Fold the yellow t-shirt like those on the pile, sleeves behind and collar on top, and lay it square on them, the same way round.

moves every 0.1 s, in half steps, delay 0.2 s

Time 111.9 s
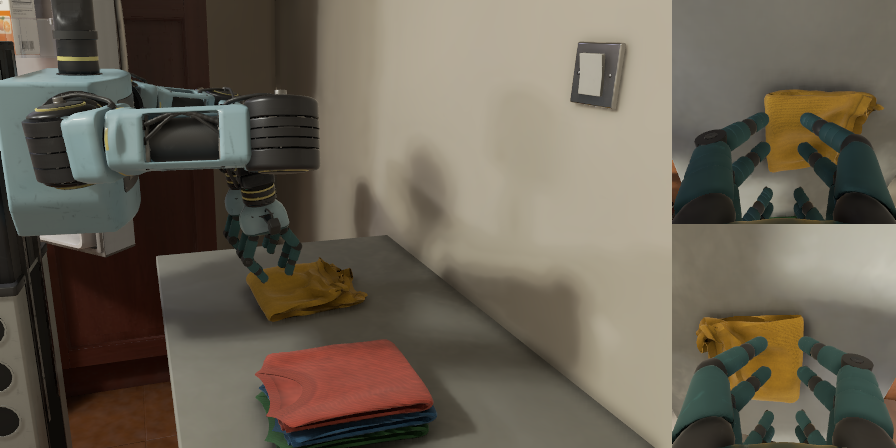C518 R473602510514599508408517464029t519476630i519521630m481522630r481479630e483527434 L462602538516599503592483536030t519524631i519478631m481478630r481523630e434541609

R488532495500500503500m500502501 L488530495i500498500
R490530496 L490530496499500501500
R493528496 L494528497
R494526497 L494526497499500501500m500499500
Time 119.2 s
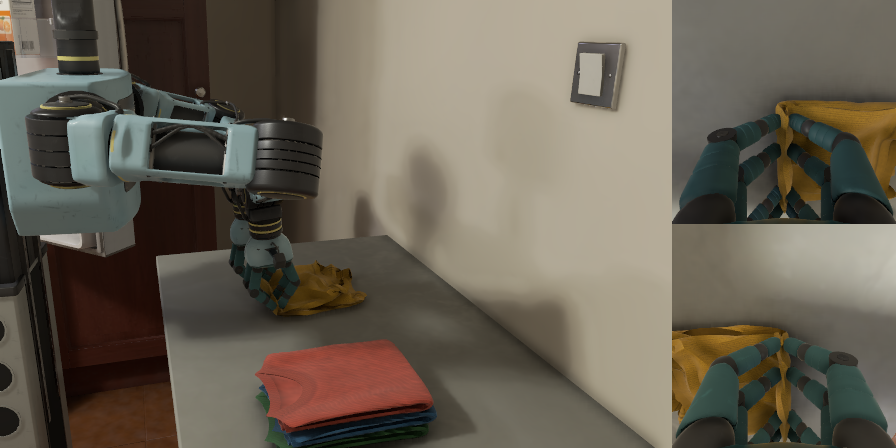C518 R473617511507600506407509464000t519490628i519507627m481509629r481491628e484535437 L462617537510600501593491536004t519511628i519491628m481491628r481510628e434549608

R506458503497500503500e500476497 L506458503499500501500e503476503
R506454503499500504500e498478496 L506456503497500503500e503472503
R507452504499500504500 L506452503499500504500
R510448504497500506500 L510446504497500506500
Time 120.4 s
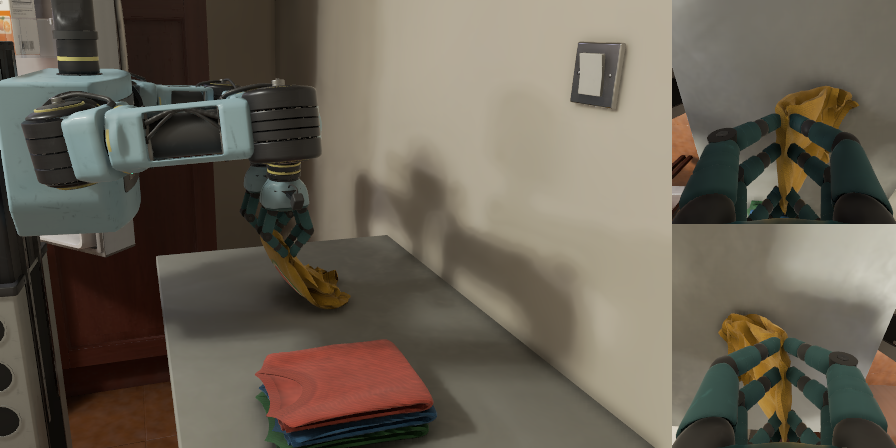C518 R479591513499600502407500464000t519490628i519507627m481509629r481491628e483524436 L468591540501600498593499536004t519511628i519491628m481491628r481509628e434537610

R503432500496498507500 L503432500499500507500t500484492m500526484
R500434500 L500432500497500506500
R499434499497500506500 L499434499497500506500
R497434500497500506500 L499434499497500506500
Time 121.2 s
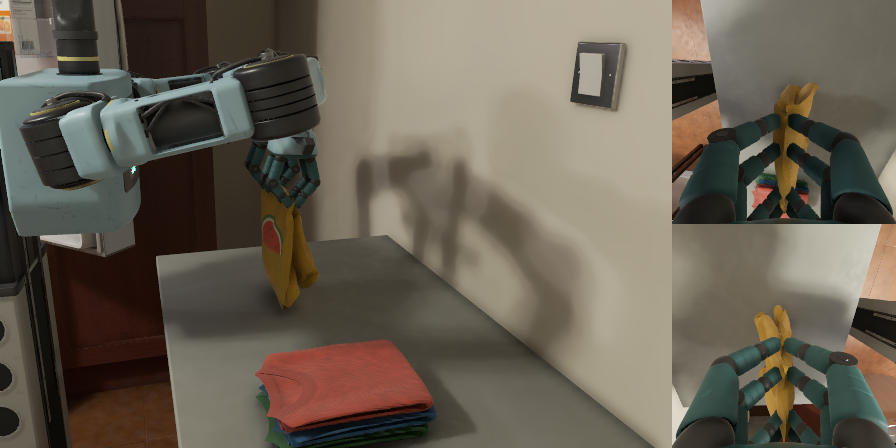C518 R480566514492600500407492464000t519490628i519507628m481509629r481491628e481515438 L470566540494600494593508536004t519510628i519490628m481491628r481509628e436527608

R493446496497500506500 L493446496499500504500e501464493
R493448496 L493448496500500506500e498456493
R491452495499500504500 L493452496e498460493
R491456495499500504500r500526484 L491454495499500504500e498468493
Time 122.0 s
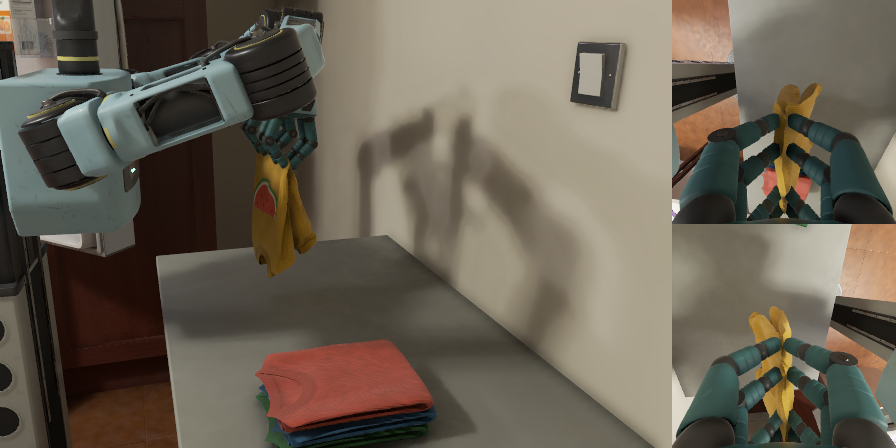C518 R479550513487599498408487464000t519491628i519507628m481509629r481491628e480509439 L468550540489599493592513536004t519510628i519490628m481490628r481509628e436517606

hold
hold
hold
hold
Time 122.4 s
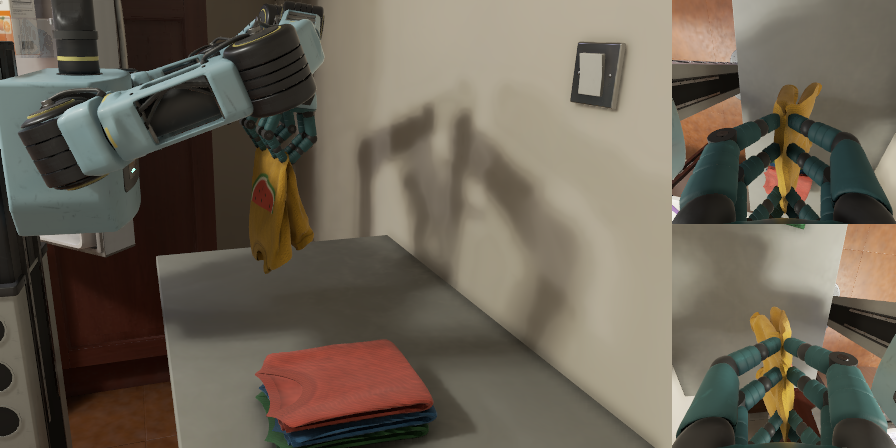C518 R478549513486599497408486464000t519491628i519507628m481509629r481491628e479508440 L468549540488599493592514536004t519510628i519490628m481490629r481509628e436516606

hold
hold
hold
hold
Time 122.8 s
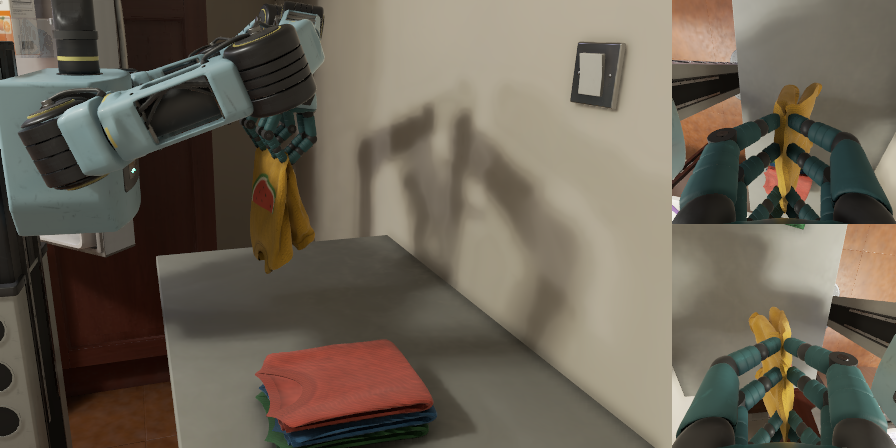C518 R478549513486599497408486464000t519491628i519507628m481509629r481492628e479508440 L468549540488599493592514536004t519510628i519490628m481490629r481509628e436516606

hold
hold
hold
hold
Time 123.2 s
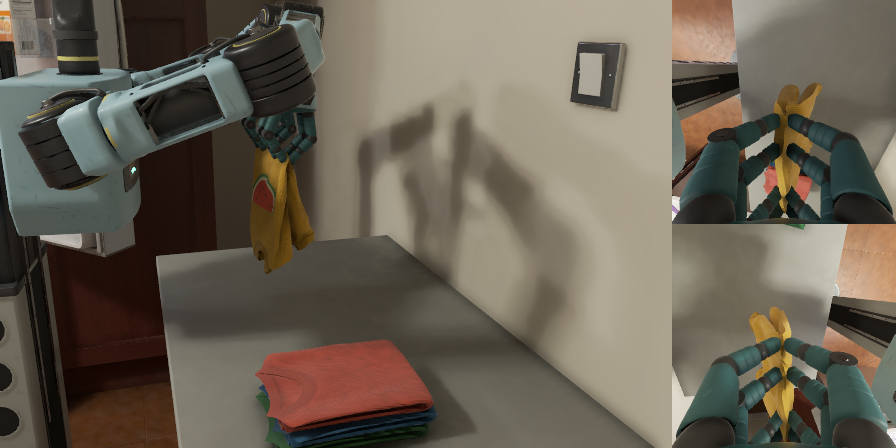C518 R478549513486599497408486464000t519491628i519507628m481509629r481492628e479508440 L468549540488599493592514536004t519510628i519490628m481490629r481509628e436516606

hold
hold
hold
hold
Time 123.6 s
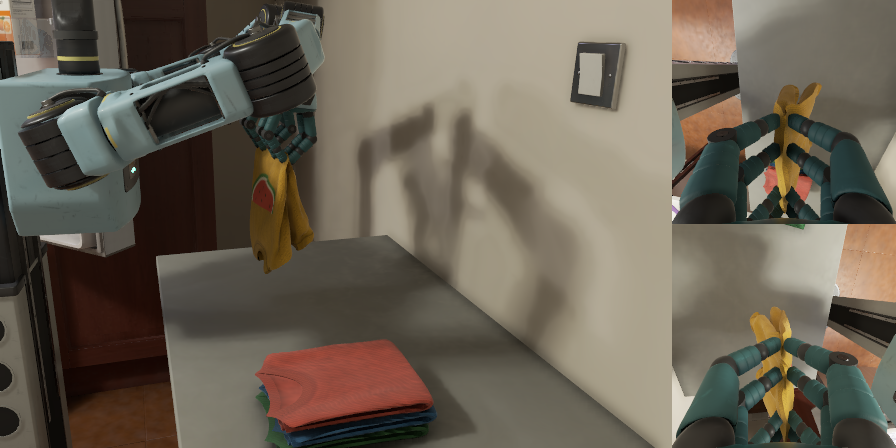C518 R478549513486599497408486464000t519491628i519507628m481509629r481492628e479508440 L468549540488599493592514536004t519510628i519490628m481490629r481509628e436516606

hold
hold
hold
B500497500
B501490501
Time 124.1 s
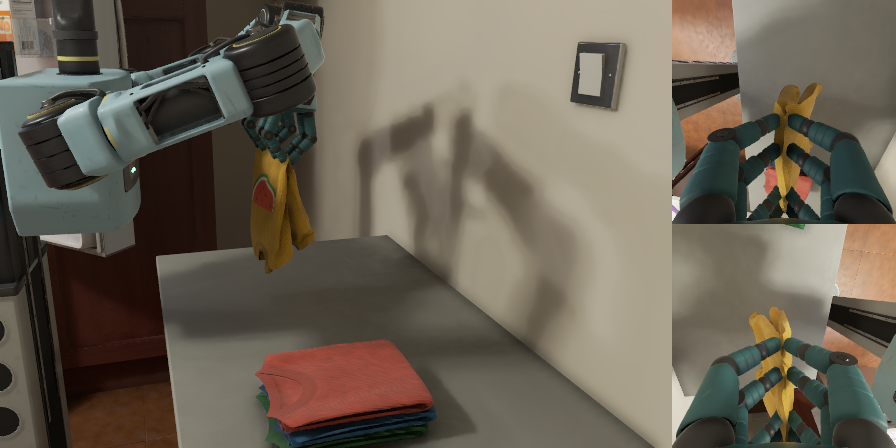C518 R478549513486599497408486464000t519491628i519507628m481509629r481492628e479508440 L468549540488599493592514536004t519510628i519490628m481490629r481509628e436516606

R498498496 B502480502
L500498492500500500500 B502469503
B503460504
B503452505
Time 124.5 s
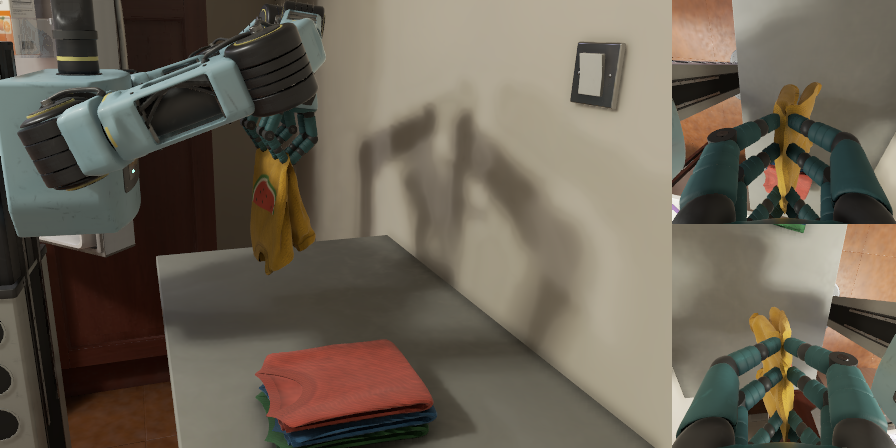C518 R479548510486599497408486464000t519491628i519507628m481509629r481492628e481508436 L469549537488599492592514536004t519510628i519490628m481490629r481509628e437516602

B504445505
B505440506
B505437507
B505435507
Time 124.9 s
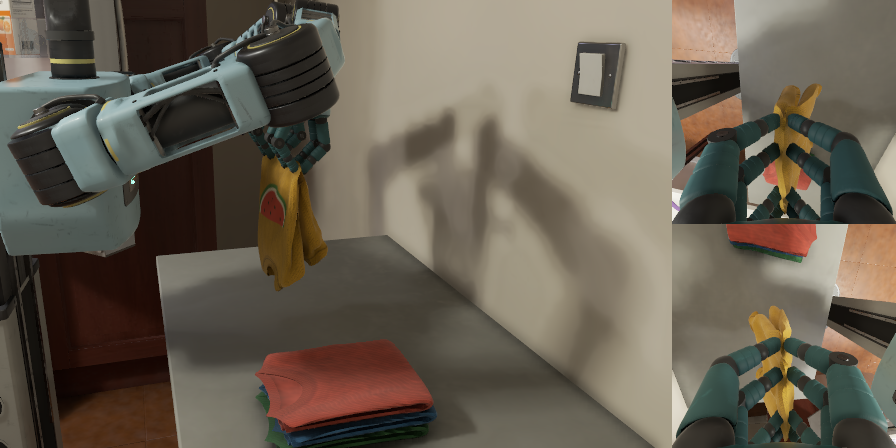C518 R485548491486599497408486462000t519491628i519507628m481509629r481492628e487508417 L474549517488599492592514537004t519510628i519490628m481490629r481509628e441516583

B505434506
B505434506
B505437506
B504441506
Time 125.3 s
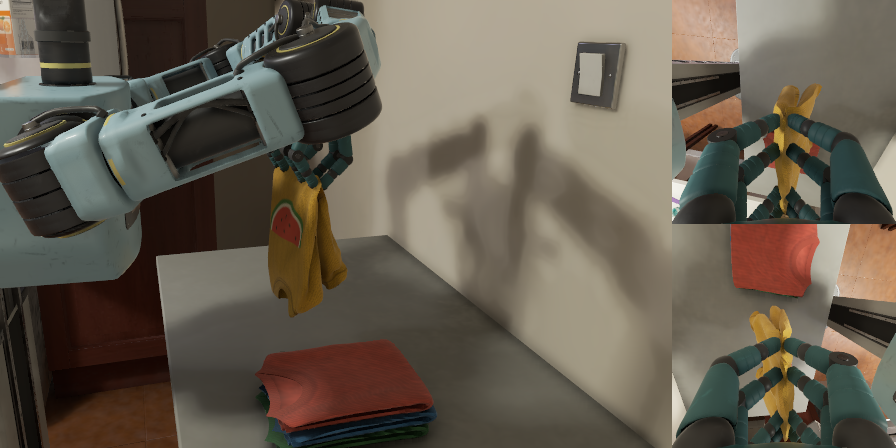C518 R495548463486599497409486460000t519491628i519507628m481509629r481492628e500508386 L483549489488599492591514539004t519510628i519490628m481490629r481509628e449516551

B504447505
B504454505
B503463504
B502472503
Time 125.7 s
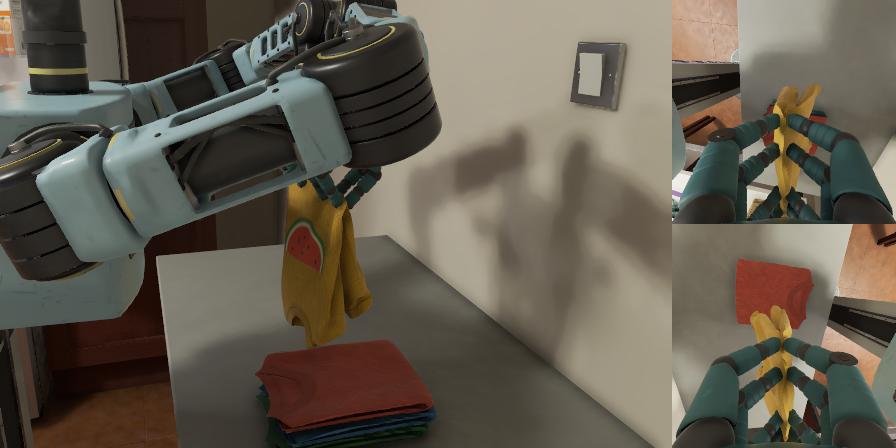C518 R502548442486599497410486459000t519491628i519507628m481509629r481492628e507508370 L490549468488599492590514541004t519510628i519490628m481490629r481509628e454516533

B501482502
B500492501
hold
hold
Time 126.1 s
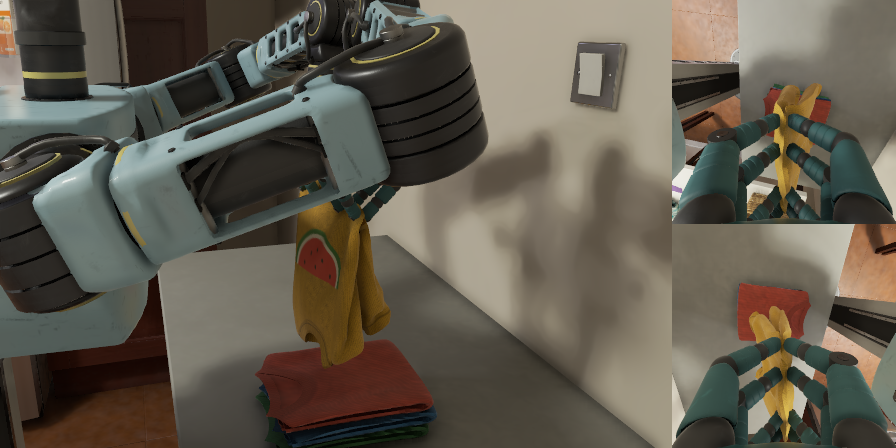C518 R506548430486599497410486458000t519491628i519507628m481509629r481492628e512508358 L494549456488599492590514542004t519510628i519490628m481490629r481509628e457516521

hold
hold
hold
hold
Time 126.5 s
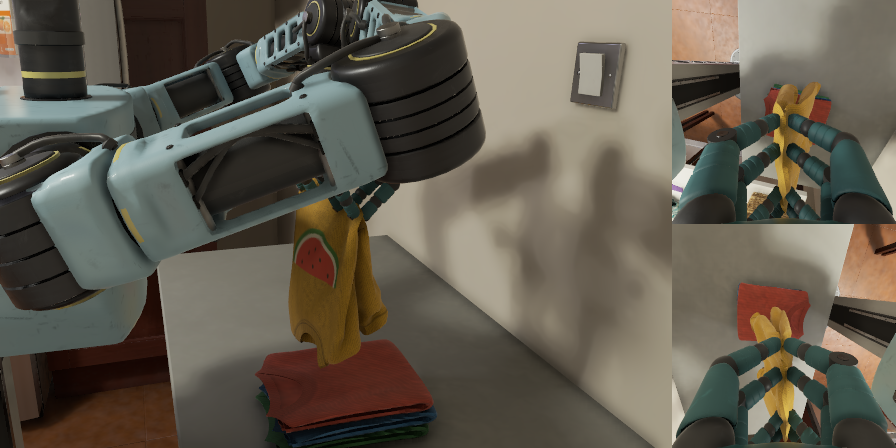C518 R506548431486599496410486458000t519491628i519507628m481509629r481492628e512508358 L493549457489599491590514542004t519510628i519490628m481490629r481509628e457516521

hold
hold
hold
hold
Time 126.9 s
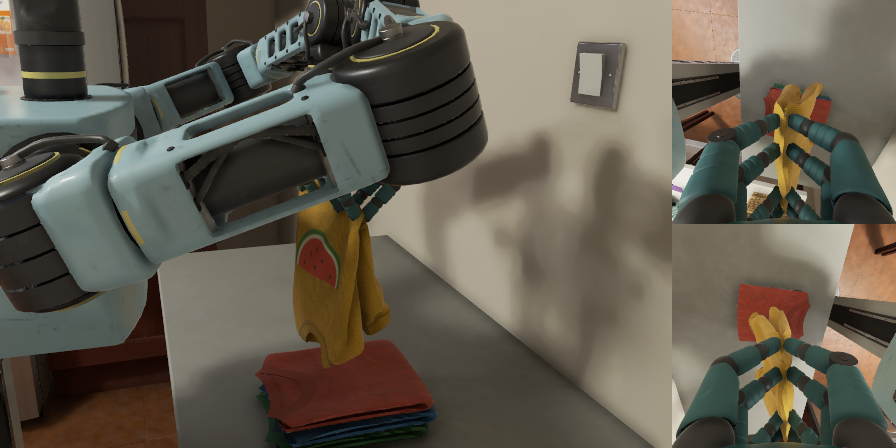C518 R506548431486599496410486458000t519491628i519507628m481509629r481492628e512508358 L493549457489599492590514542004t519510628i519490628m481490629r481509628e457516521

hold
hold
hold
hold
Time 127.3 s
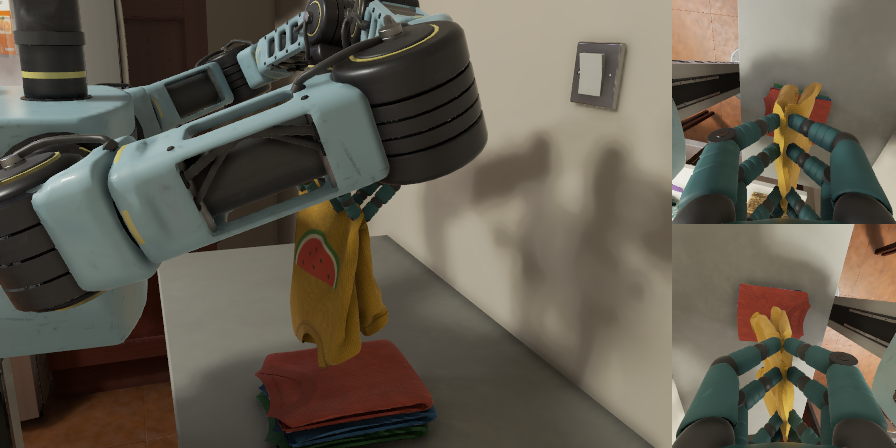C518 R506548431486599496410486458000t519491628i519507628m481509629r481492628e512508358 L494549457489599492590514542004t519510628i519490628m481490629r481509628e457516521

hold
hold
R491498489499502501500 L494498489499502501500
R485498478500504503500 L490498481500504503500
R477498469499506504500 L484498473499506504500
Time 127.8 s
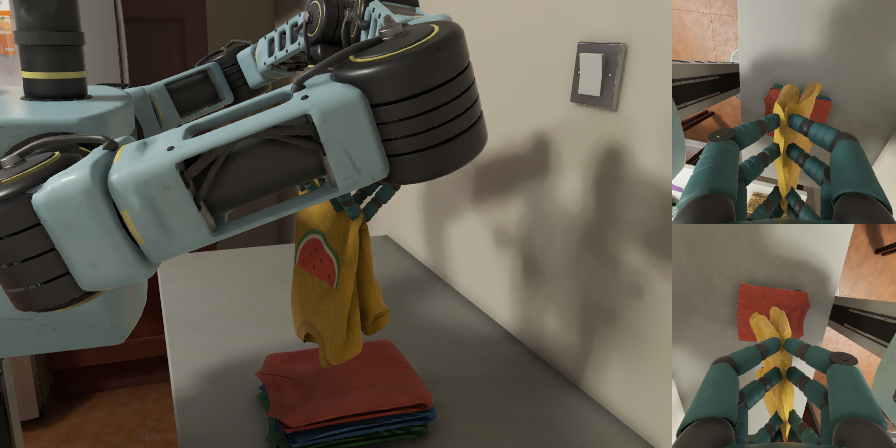C518 R506548431486599496410486458000t519491628i519507628m481509629r481492628e512508358 L493549457488599492590514542004t519510628i519490628m481490629r481509628e457516521

R475498465499506504500 L483498468499506504500
R471500463497506506500 L480498466497508506500
R467500462496508507500 L477498466496508507500
R464500462496508507500 L474500466496510507500
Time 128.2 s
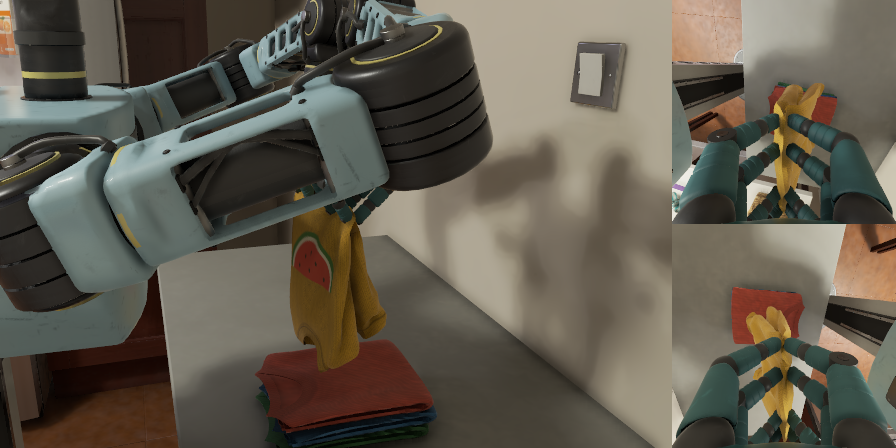C518 R503548427484599496409484461000t519491628i519507628m481509629r481492628e512508354 L492548453486599491591516539004t519510628i519490628m481490629r481509628e459515519

R461498463496510507500 L471500466496510507500
R460498464496510507500 L468500466496510507500
R457498464498510509500 L464498468498510509500t500484493
R453500469498508509500 L462498471498510509500
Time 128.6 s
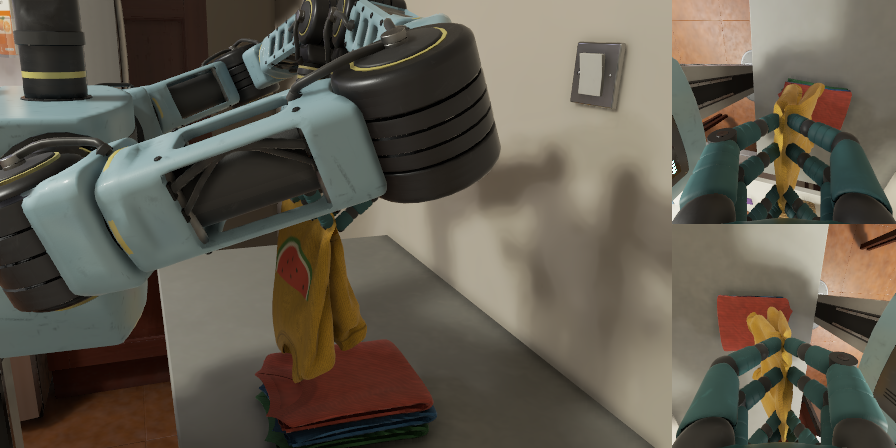C518 R497548421481598496408480465000t519491628i519507628m481509629r481492628e511509348 L488548448482598491592520534004t519510628i519490628m481490629r481509628e462515517

R450500472496508510500 L456500474498510509500
R445502475496506510500 L451502477496506510500t500484492i500527484m500527483
R442506478496504510500 L445506480496502510500r500474484
R438512479496500510500 L439512481496502510500
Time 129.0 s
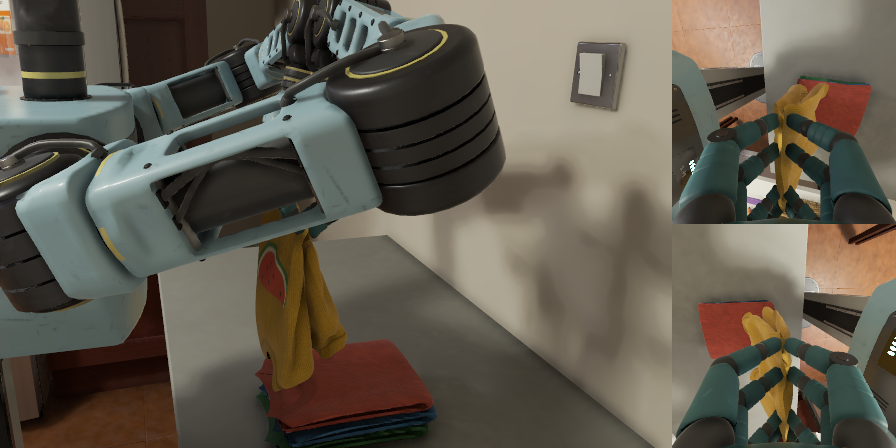C518 R490548416476597495408476471000t519491628i519507628m481509629r481492628e511509344 L481548443477597491593525528004t519509628i519490629m481490629r481509628e464515515

R437518481496500510500 L437518481496500510500
R440522484496500510500 L440522484496500510500
R447524485496500510500 L445524486498500509500
R457526488496500510500 L455526487498500509500m500528483
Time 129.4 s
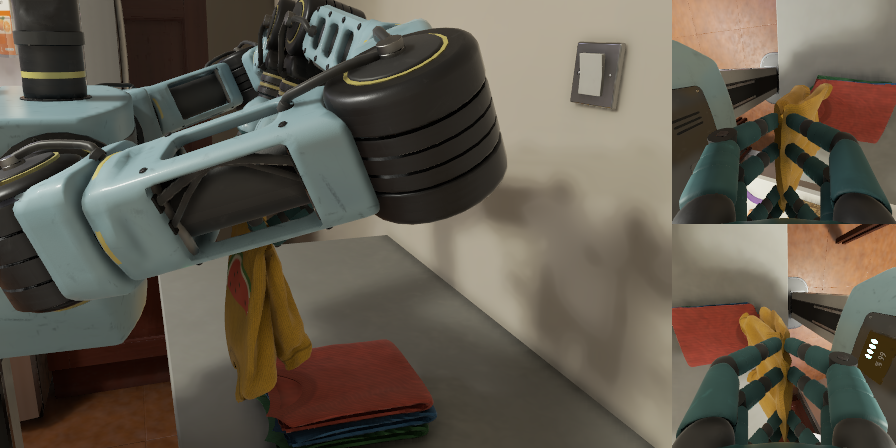C518 R480550412471595494409470472000t519491628i519507628m481510629r481492628e511510342 L472550439472595489592530526004t519509628i519489629m481490629r481508628e464516515

R467528489498500509500 L465528491498500509500
R477530493499500507500 L475530491496500507500
R481532494 L481532494497500506500
R484534497499500504500 L486532495499500504500
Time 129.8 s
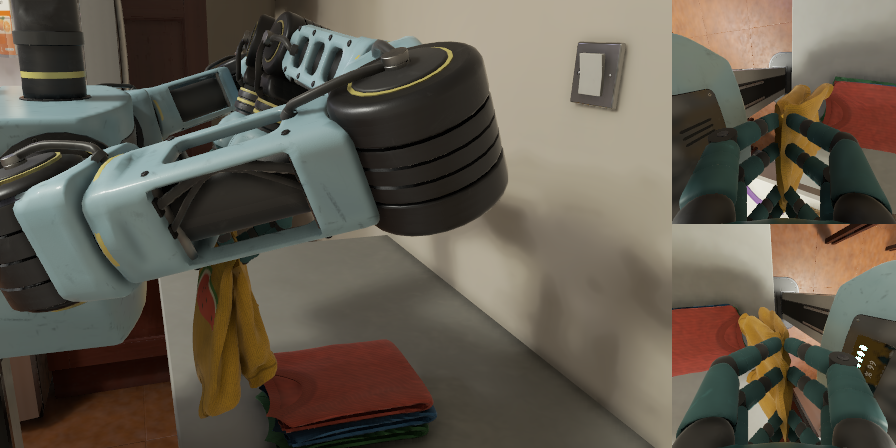C518 R472555410465594492410465473000t519491628i519507628m481510629r481492628e511512341 L464555437467594488590535526004t519509628i519489629m481490629r481508628e463518516

R487534496499500504500m500472482 L487534496499500504500
R490534496499500504500 L490534499499500504500
R491534498499500504500 L491534498
R494532497 L493532499499502504500
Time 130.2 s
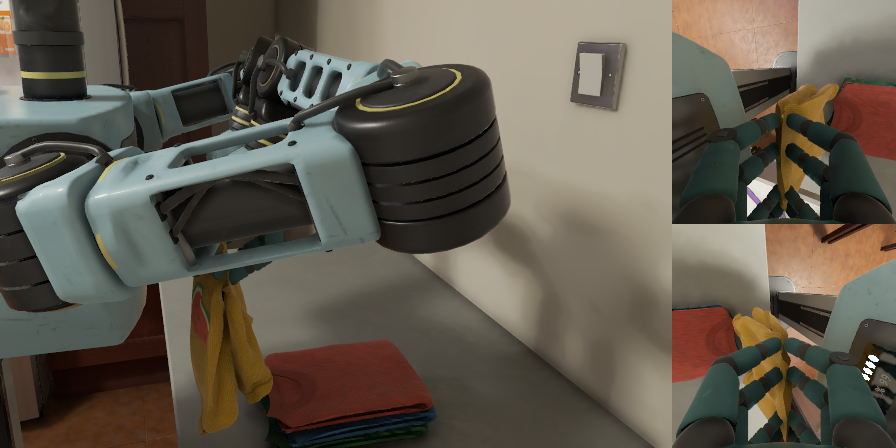C518 R469561409463592492412462473000t519491628i519507628m481510629r481492628e512516341 L461561436464592487589539526003t519509628i519489629m481490629r481508628e464522517

R496528499500500503500 L496530499
R496520499 L497520500499500501500
hold
hold
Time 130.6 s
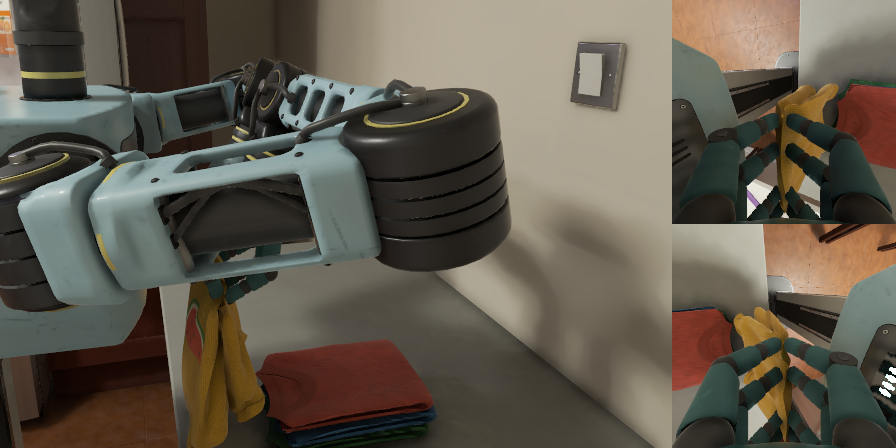C518 R468566409461591491412460473000t519491628i519507628m481510629r481492628e513518341 L460567436461591486588541525003t519509628i519489629m481490629r481508628e464525517

hold
hold
hold
hold
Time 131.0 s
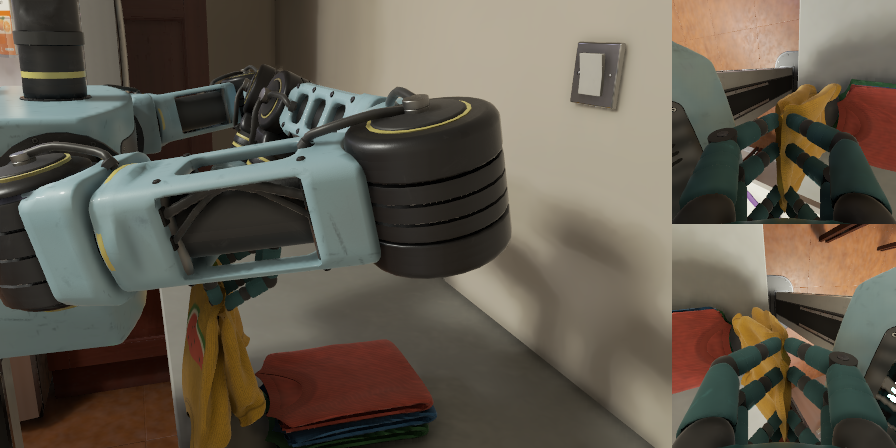C518 R468567409460591491413460473000t519491628i519507628m481510629r481492628e513519341 L460567436462591486588541525003t519509628i519489629m481490629r481508628e464526518

hold
hold
hold
hold
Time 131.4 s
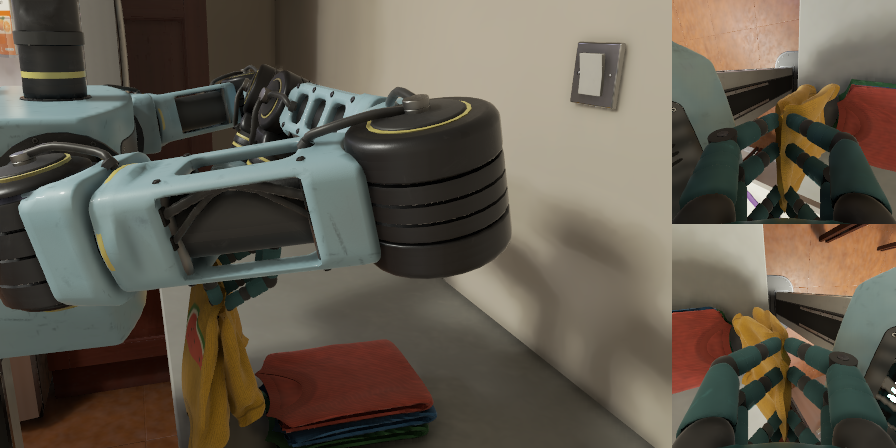C518 R468567409460591491413460473000t519491628i519507628m481510629r481492628e513519341 L460567436462591486588541525003t519509628i519489629m481490629r481508628e464526518

R499506499 L499506499
R500512500 L499512499
R500518500 L499518499
R500520500e500502503 L499520499
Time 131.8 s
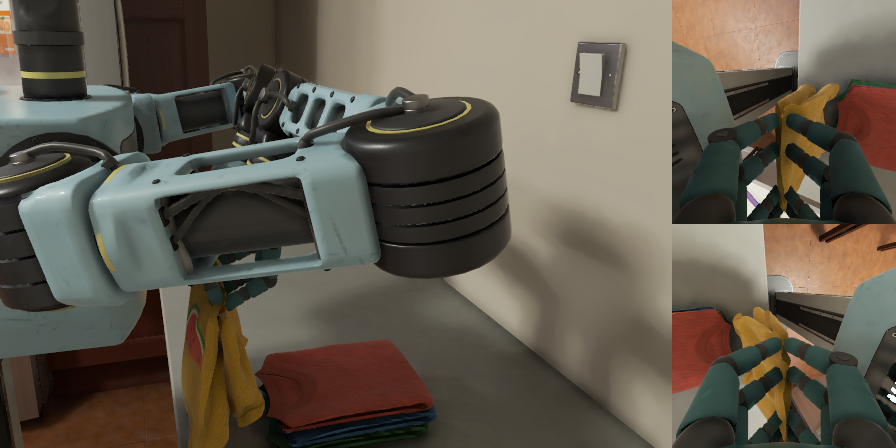C518 R468568409460591491413460473000t519491628i519507628m481510629r481492628e513519341 L460568436462591486588541525003t519509628i519489629m481490629r481508628e464526518

R499522499 L500520500
R499522499 L499522501
R499520499 L499522501
R500520500 L500520500
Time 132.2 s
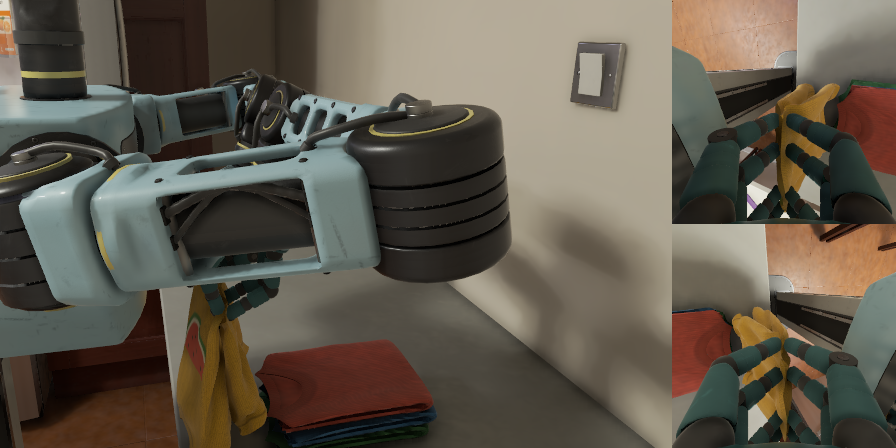C518 R469571409460591491413459473000t519491628i519507628m481510629r481492628e513520341 L461571436461591486588541525003t519509628i519489629m481490629r481508628e464527518

R501518501 L500518500
R501516501 L503514500
R504512501 L504512501
R507508501499500501500 L507508501
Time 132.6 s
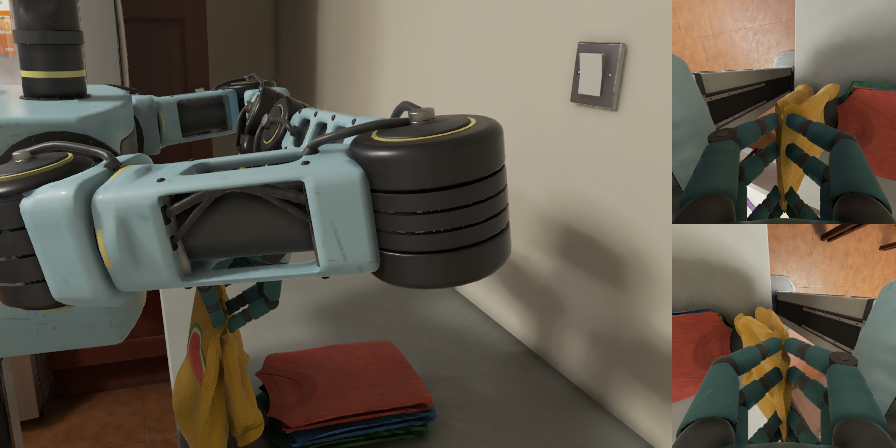C518 R469575409460591491413459473000t519491628i519507628m481510629r481492628e514521341 L461575436462591486588541525003t519509628i519489629m481490629r481508628e464529518

R513506504 L513508504
R520506507 L520506507499500501500
R529504510499500501500 L529504510
R536504511 L535504512500500503500
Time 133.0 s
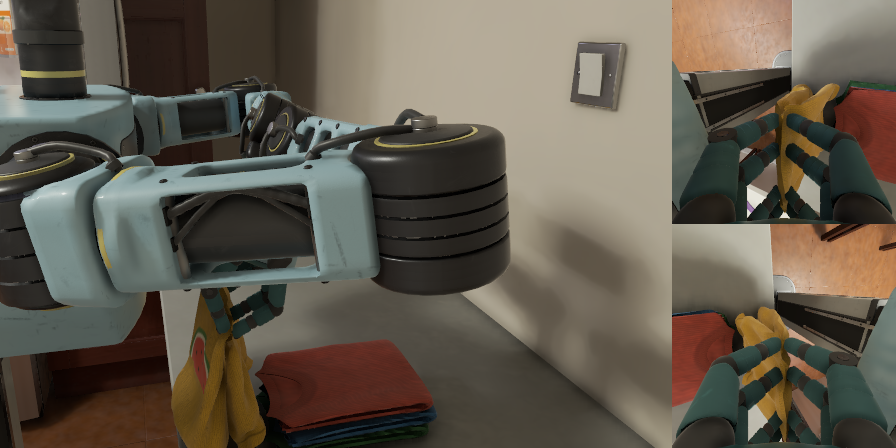C518 R470576409460591491413459473000t519491628i519507628m481510629r481492628e514522341 L462576437462591486588541525003t519509628i519489629m481490629r481508628e464530518

R540504512 L540504512
R543504512499500501500 L543504512
R545504513 L545504513499500501500
R546506514500500503500 L546504514499500501500
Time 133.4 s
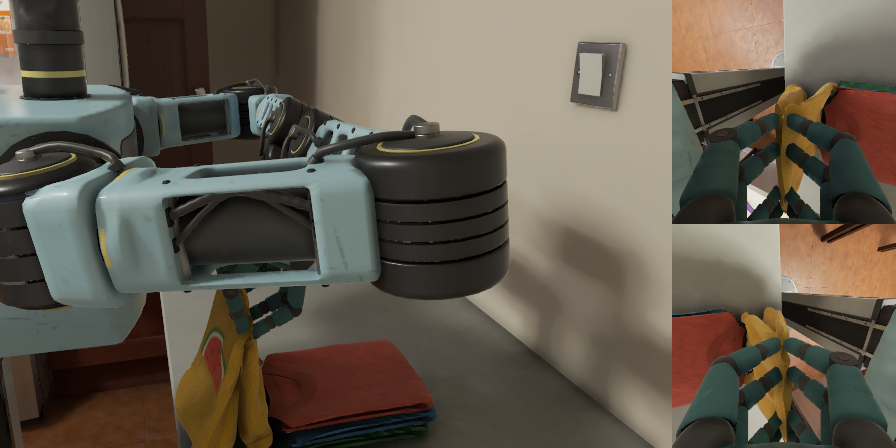C518 R476577411459591490413458474000t519491628i519507628m481510629r481492628e514523342 L468577439460591486587542525003t519509628i519489629m481490629r481508628e464531518

R546506514 L546506514
R546508514 L546508514500500503500
R545510513499500501500 L545510513
R545514513 L545512513
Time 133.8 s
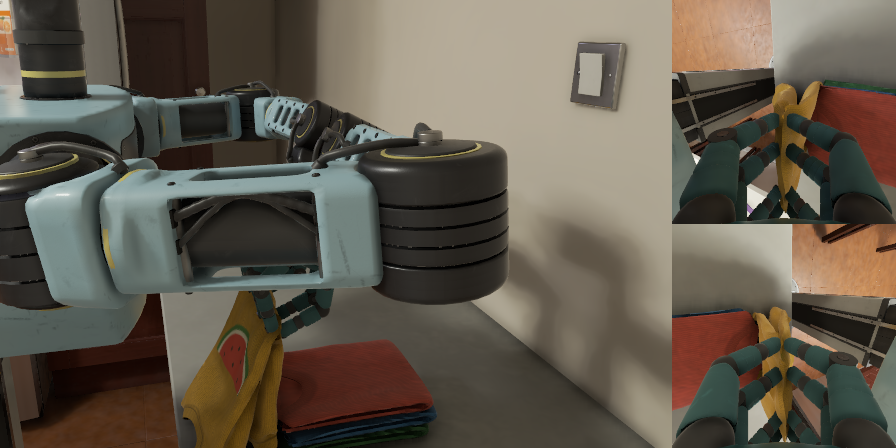C518 R485578414457590490414456474000t519491628i519508628m481510629r481492628e515525343 L477578441459590485587544524003t519509628i519489629m481490629r481508628e465532517

R545516513499500501500 L545516513500500500500
R547518513 L546518514499500501500
R547520513 L548520516
R546522514500500503500 L548522516
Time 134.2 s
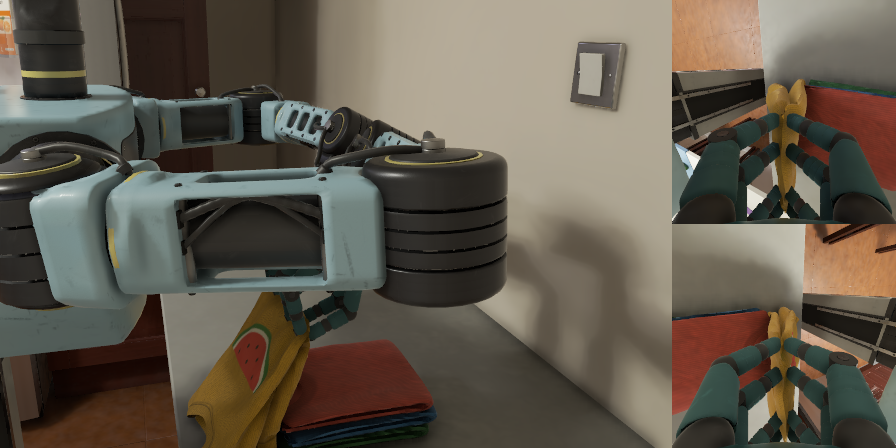C518 R492580416456589489415455474000t519491628i519508628m481510629r481492628e515526345 L484580443457589485586545524003t519509628i519489629m481490629r481508628e466533516

R546522514 L546522514500500500500
R546522514 L545522513499500501500
R545522513500500500500 L545522513
R542522513499500501500 L543522512499500501500
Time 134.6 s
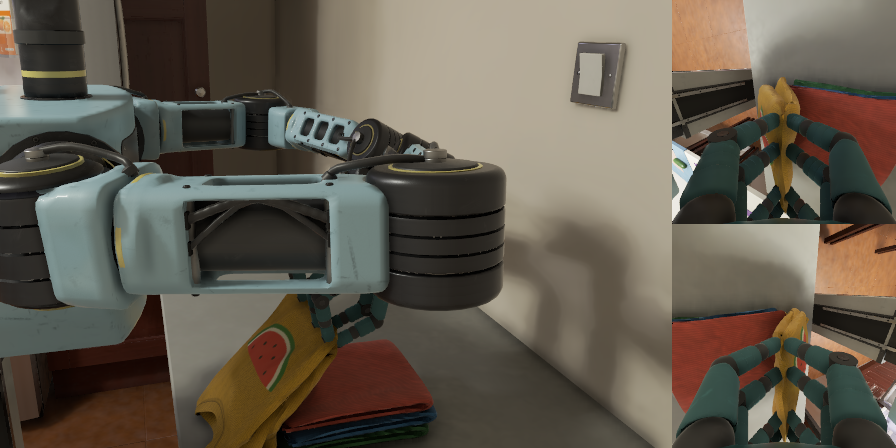C518 R500584418454588489415453474000t519491628i519508628m481510629r481492628e516529349 L492584446456589484585546524003t519509628i519489629m481490629r481508628e468535513

R540522512 L540524512
R540524512499500501500 L540524512500500503500
R539526511 L539526513
R539526511 L538526512
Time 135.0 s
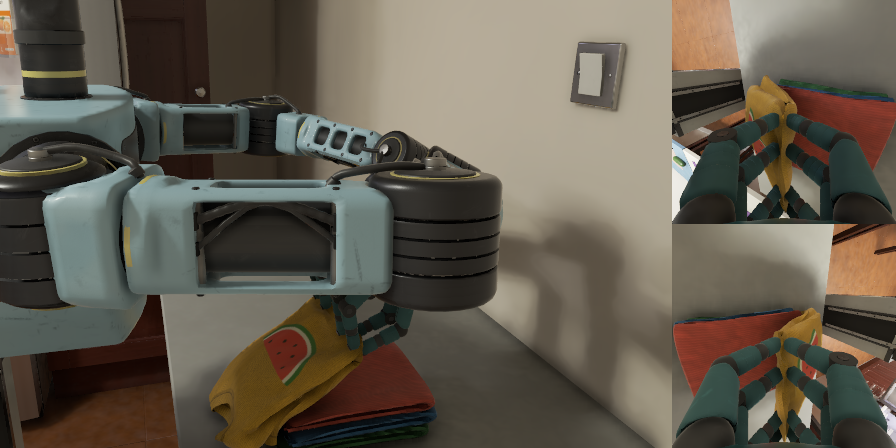C518 R508588421453588488416452474000t519491628i519508628m481510629r481492628e516531353 L500588448455588484585548523003t519509628i519489629m481490629r481508628e470537510

R536524511501500501500 L536524511500500500500
R533524511500500503500 L532522510
R529522510 L530522508499500501500
R527520508 L527520508
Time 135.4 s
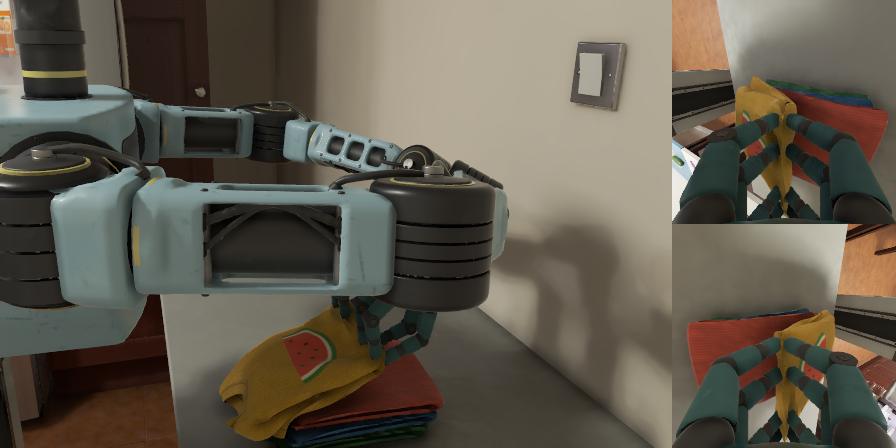C518 R515592423452587488417451474000t519491628i519508628m481510629r481492628e516533357 L507592450454587484584549524003t519509628i519489629m481490629r481508628e473538506

R526518507499500501500 L526518507500500503500
R524516506 L523516507r500475485
R522516506500500503500 L522516506500500503500
R519514506 L519514506
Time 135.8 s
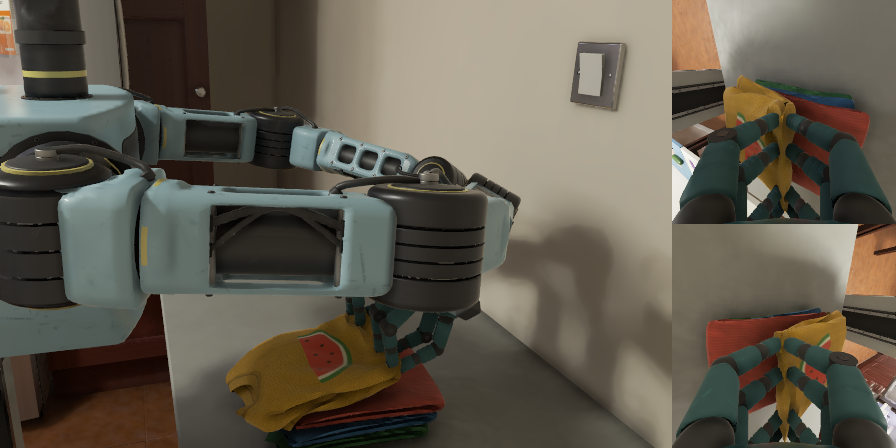C518 R520596424451586488418450475000t519491628i519508628m481510629r481492628e516536362 L512596451452586483583551523003t519509628i519489629m481490629r481508628e475540503

R517512505 L517512505499500501500
R516512503499500501500 L516512506
R513510504 L514510505
R511510502499500501500 L513508504500500500500
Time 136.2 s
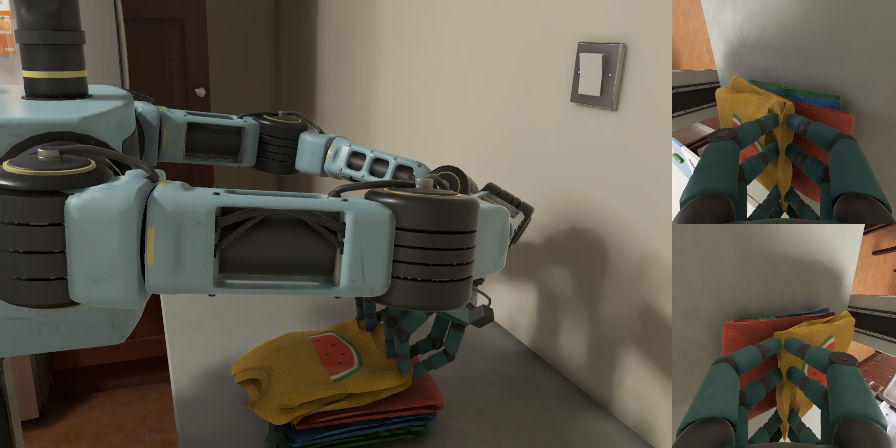C518 R525599425450585488418448474000t519491628i519508628m481510629r481492628e515538367 L516599453451585483582552523003t519509628i519489629m481490629r481508628e477542498

R507506504
L501502501
hold
hold
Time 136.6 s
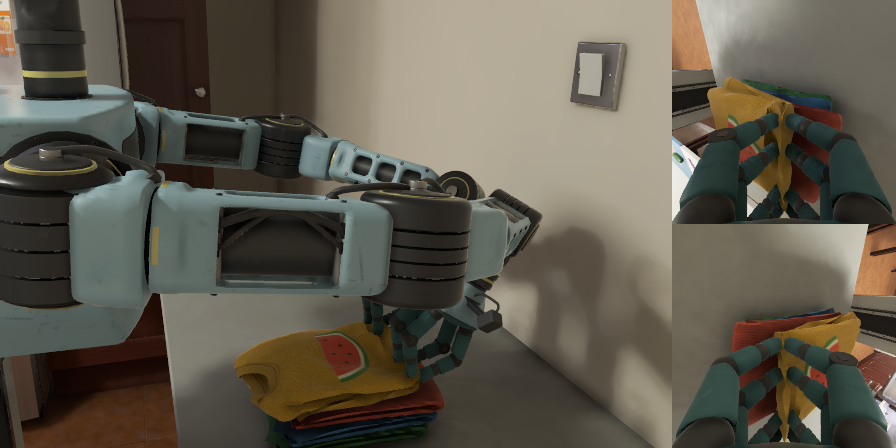C518 R527600426449585487419447475000t519491628i519508628m481510629r481492628e515539369 L519600453450585483582553523003t519509628i519489629m481490629r481508628e478542496

hold
R501498499 L504498498
R507498498 L507500498500502500500
R511500497 L513500498
R511500497501502499500 L514500499
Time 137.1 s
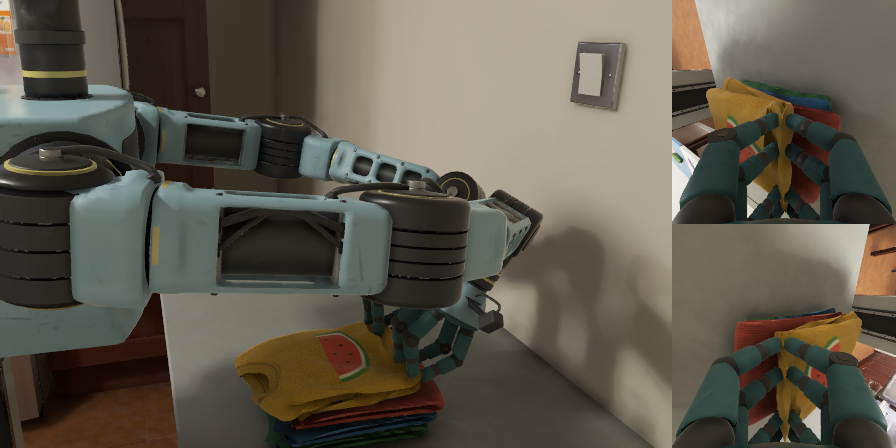C518 R527600426449585487419447475000t519491628i519508628m481510629r481492628e515539370 L519600453450585483582552523003t519509628i519489629m481490629r481508628e478542495

R513502498 L514500499
R513502498 L514502499500502497500
R513502498500502497500t500517491 L514504499
R511504499 L513504501
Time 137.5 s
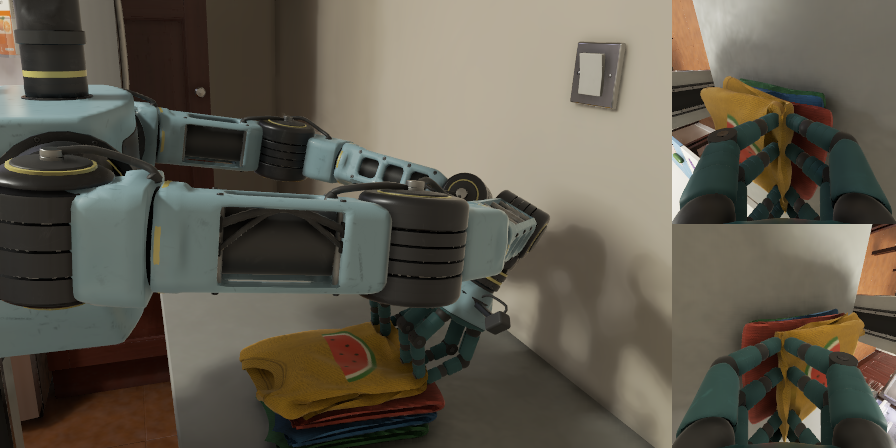C518 R529601426449585488418448475000t519491628i519508628m481510629r481492628e514539370 L521601453450585483582553522003t519509628i519489629m481490629r481508628e479542492

R508504500500502497500 L510506501503500497500
R507506501500500497500 L507506501
R506508500501500496500 L506508503501500496500
R504510501 L506510503501500496500
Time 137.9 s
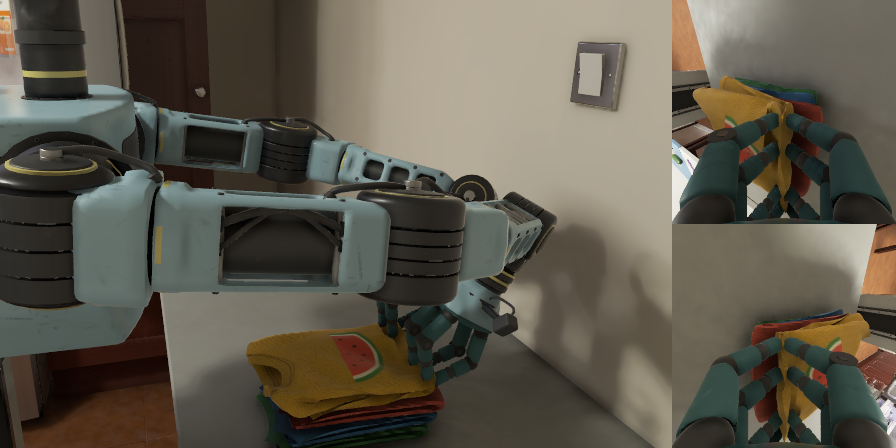C518 R532601426450586488418448476000t519491628i519508628m481510629r481492628e514539372 L524601453451585484583552521003t519509628i519489629m481490629r481508628e480542489

R504512501501500496500r500526484 L504512501501500496500
R504512501 L501512501501500496500
R503512500 L500512500
R500510500501500499500 L499510501
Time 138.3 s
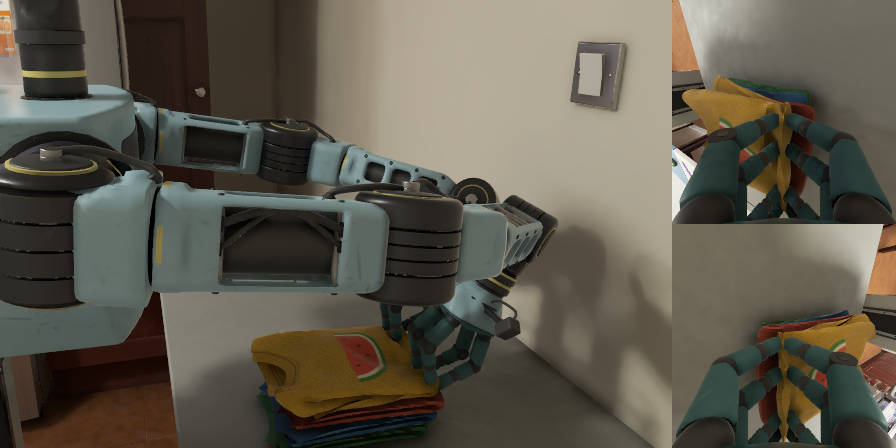C518 R533603426452587489417450476000t519491628i519508628m481510629r481492628e514540373 L526603454453587485584550522003t519509628i519489629m481490629r481508628e480543488

hold
Li500528483
Lt500484492
L497504500
